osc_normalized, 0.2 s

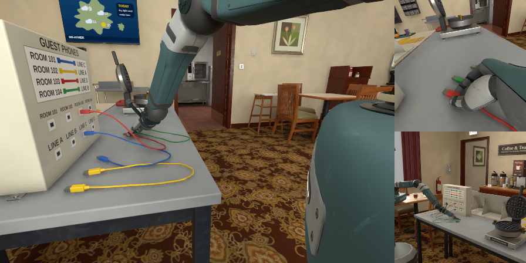R 832 -212 794, 68 34 -64, 44 -90 -1, 2, tips 15 35 125, 15 61 125, 6 44 74. Base. Camera 153 235 1023, 56 -78 -28, -81 -59 0

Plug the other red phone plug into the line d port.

[0.000, 0.000, 0.002, 0.000, 0.000, 0.000, 1.00, 0.009, 0.070, -0.033, 0.015, -0.071, -0.033, 0.000, 0.000, -0.010, 0.000, 0.000, 0.000]
